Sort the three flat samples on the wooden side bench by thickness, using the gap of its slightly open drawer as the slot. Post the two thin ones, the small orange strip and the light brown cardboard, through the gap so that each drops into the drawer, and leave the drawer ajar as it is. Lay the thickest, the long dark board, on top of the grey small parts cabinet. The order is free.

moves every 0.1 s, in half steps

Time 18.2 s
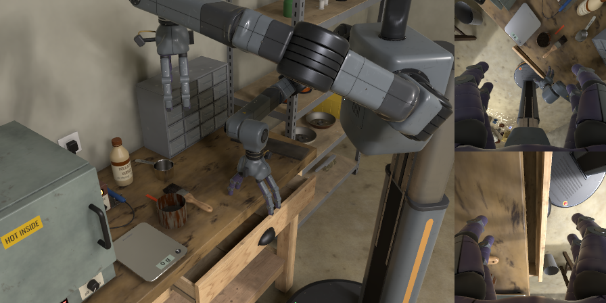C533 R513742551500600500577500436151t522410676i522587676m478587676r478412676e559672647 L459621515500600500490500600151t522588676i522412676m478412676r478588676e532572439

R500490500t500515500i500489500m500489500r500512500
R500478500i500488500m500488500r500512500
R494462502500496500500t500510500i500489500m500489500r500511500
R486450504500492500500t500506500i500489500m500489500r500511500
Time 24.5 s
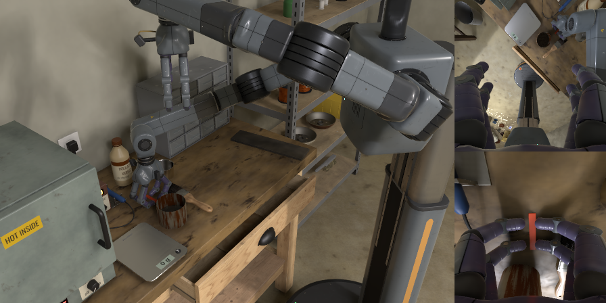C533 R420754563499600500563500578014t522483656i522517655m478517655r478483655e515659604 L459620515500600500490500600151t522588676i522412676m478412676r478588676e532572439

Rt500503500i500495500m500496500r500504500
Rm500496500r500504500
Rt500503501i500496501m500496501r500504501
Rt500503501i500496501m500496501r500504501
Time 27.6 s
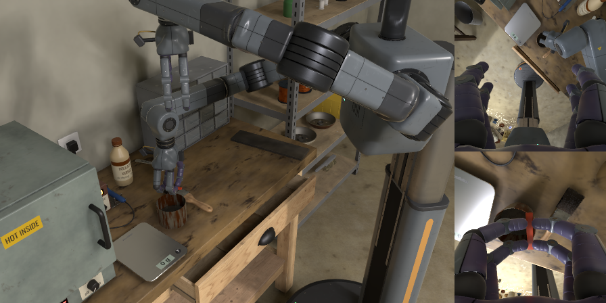C533 R443726545499600500518500598006t522487656i522512656m478513655r478487656e519656620 L459621515500600500490500600151t522588676i522412676m478412676r478588676e532572439

R546500460499464498500e506512498
R546500460501464497500
R547500462502464499500
R547500462500464500500
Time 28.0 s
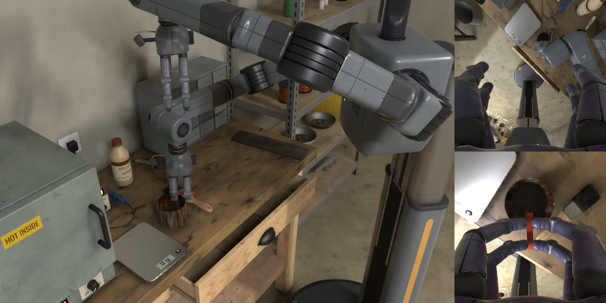C533 R453726536499600500490499600006t522487656i522512656m478513655r478487656e520658619 L459621515500600500490500600151t522588676i522412676m478412676r478588676e532572439

R547500462499466498500
R549500461499466498500
R549500461500464500500
R547500462500464500500
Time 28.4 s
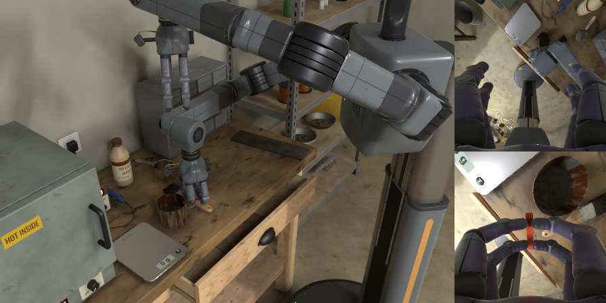C533 R464727528499600500463500593006t522487656i522512656m478513655r478487656e520658619 L459621515500600500490500600151t522588676i522412676m478412676r478588676e532572439

R546500460499464498500
R547500462499464498500
R547500462500464500500
R547500462500466500500
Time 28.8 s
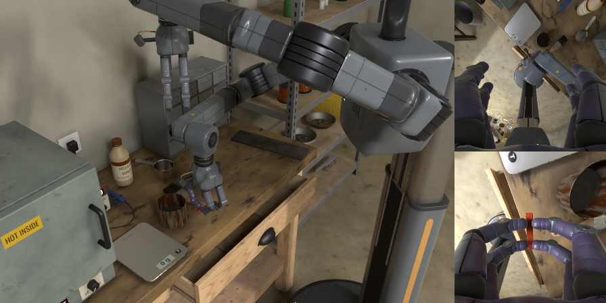C533 R475727519499600500439500579006t522487656i522512656m478513655r478487656e519659616 L459621515500600500490500600151t522588676i522412676m478412676r478588676e532572439

R543500464499468498500
R537506471499472498500
R531516476500476500500
R521530482500484500500
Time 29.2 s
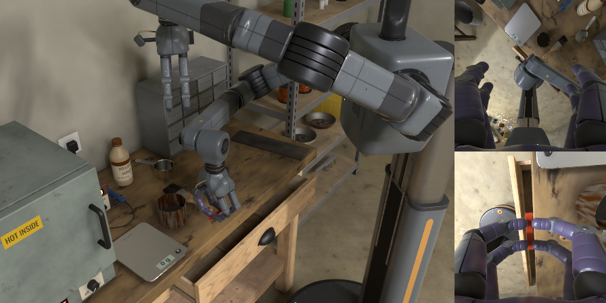C533 R482729513500600500424500565006t522487656i522512656m478513655r478487656e518660613 L459621515500600500490500600151t522588676i522412676m478412676r478588676e532572439

R511540491500492500500
R504546498r500509495
R502548499
R500546500e511520495
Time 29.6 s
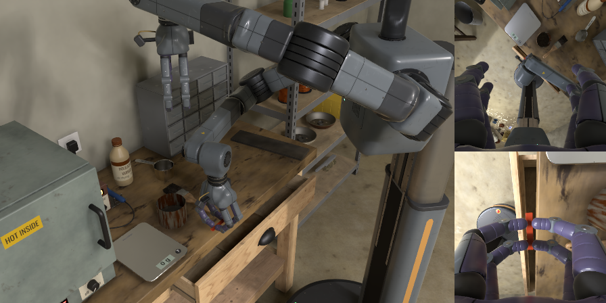C533 R483738512500600500423500563006t522487656i522512656m478513655r478487656e519663611 L459621515500600500490500600151t522588676i522412676m478412676r478588676e532572439

R500546500
R500548500
R500544500
R501536502
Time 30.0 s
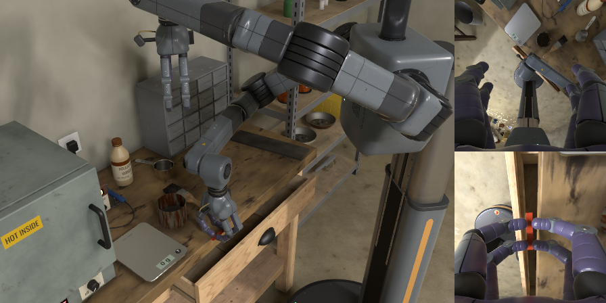C533 R483750512500600500423500564006t522487656i522512656m478513655r478487656e521666610 L459621515500600500490500600151t522588676i522412676m478412676r478588676e532572439

R501526502
R500512500
R502502499500498500500t500502499i500494497m500495498r500507496
Rt500501500i500498499m500498499r500502499
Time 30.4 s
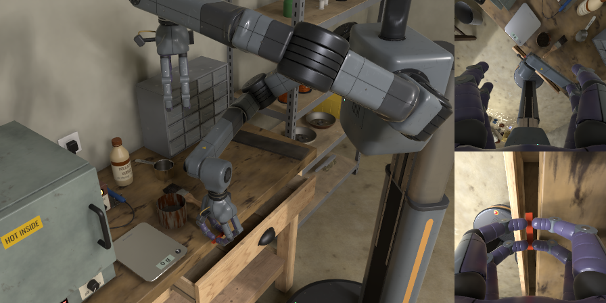C533 R483752512500600500422500563006t522487656i522512656m478513656r478487656e522667609 L459621515500600500490500600151t522588676i522412676m478412676r478588676e532572439

Rt500499500i500501500m500501500r500499500
Rt500498500i500502500m500502500r500498500
Rt500496500i500504500m500504500r500496500
Rt500491500i500510500m500509500r500491500
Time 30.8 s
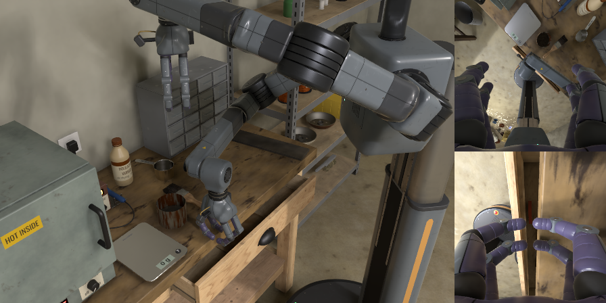C533 R483752512500600500422500563012t522484656i522515656m478515655r478484656e522667609 L459621515500600500490500600151t522588676i522412676m478412676r478588676e532572439

hold
R500500500
Rt500499500
hold
hold
